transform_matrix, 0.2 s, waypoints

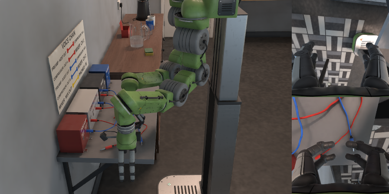R 348 75 73, 1 2 -100, -99 10 -1, 24, tips 18 -20 130, 18 20 130, -18 20 131, -18 -20 131. L 331 503 210, 0 0 -100, 0 -100 0, 126, tips 18 74 147, 18 -74 147, -18 -74 147, -18 74 147. Base. Camera 237 1368 962, 2 -87 -48, -100 -1 -3
right matrix: -0.104 -0.995 0.009 0.348 -0.994 0.104 0.017 0.075 -0.017 -0.007 -1.000 0.073; gripper: 0.024; thumb: 0.018 -0.020 0.130; index: 0.018 0.020 0.130; middle: -0.018 0.020 0.131; ring: -0.018 -0.020 0.131
left matrix: 1.000 0.001 0.000 0.331 0.001 -1.000 0.000 0.503 0.000 0.000 -1.000 0.210; gripper: 0.126; thumb: 0.018 0.074 0.147; index: 0.018 -0.074 0.147; middle: -0.018 -0.074 0.147; ring: -0.018 0.074 0.147
base: 0.000 0.000 0.000

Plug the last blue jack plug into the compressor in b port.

right matrix: 0.114 -0.993 -0.002 0.319 -0.993 -0.114 0.001 0.070 -0.001 0.002 -1.000 0.056; thumb: 0.018 -0.021 0.130; index: 0.018 0.020 0.131; middle: -0.018 0.020 0.130; ring: -0.018 -0.021 0.131
left matrix: 1.000 0.000 -0.002 0.332 0.000 -1.000 -0.001 0.503 -0.002 0.001 -1.000 0.210
